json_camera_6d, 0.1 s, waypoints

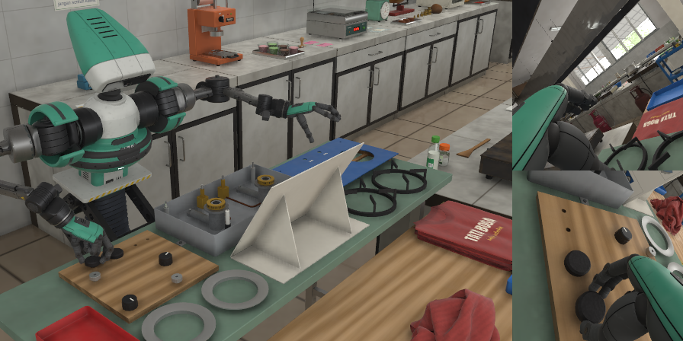R -437 235 1557, -1 92 40, 99 -5 15, 37, tips 15 19 124, 25 72 126, 6 71 125, -10 42 56, -22 41 51. L 227 -139 1954, 69 72 11, -68 58 45, 96, tips 15 12 123, 21 -106 124, 4 -106 125, -13 -107 122, -28 -104 102. Base. Camera 872, 0 -92 -40
{"right": {"position": [-0.437, 0.235, 1.557], "rotation": [-0.155, -0.394, 0.906, 0.988, -0.055, 0.145], "gripper": 0.037, "thumb": [0.015, 0.019, 0.124], "index": [0.025, 0.072, 0.126], "middle": [0.006, 0.071, 0.125], "ring": [-0.010, 0.042, 0.056], "little": [-0.022, 0.041, 0.051]}, "left": {"position": [0.227, -0.139, 1.954], "rotation": [-0.264, 0.382, -0.886, -0.678, 0.580, 0.452], "gripper": 0.096, "thumb": [0.015, 0.012, 0.123], "index": [0.021, -0.106, 0.124], "middle": [0.004, -0.106, 0.125], "ring": [-0.013, -0.107, 0.122], "little": [-0.028, -0.104, 0.102]}, "base": [0.000, 0.000, 0.000]}

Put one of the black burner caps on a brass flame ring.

{"right": {"position": [-0.431, 0.219, 1.554], "rotation": [-0.156, -0.389, 0.908, 0.988, -0.064, 0.142], "gripper": 0.024, "thumb": [0.016, 0.032, 0.122], "index": [0.023, 0.063, 0.124], "middle": [0.006, 0.067, 0.124], "ring": [-0.010, 0.041, 0.057], "little": [-0.021, 0.041, 0.051]}, "left": {"position": [0.227, -0.140, 1.955], "rotation": [-0.271, 0.381, -0.884, -0.676, 0.578, 0.456], "gripper": 0.096, "thumb": [0.015, 0.012, 0.123], "index": [0.021, -0.106, 0.124], "middle": [0.004, -0.106, 0.125], "ring": [-0.013, -0.107, 0.122], "little": [-0.028, -0.104, 0.102]}, "base": [0.000, 0.000, 0.000]}
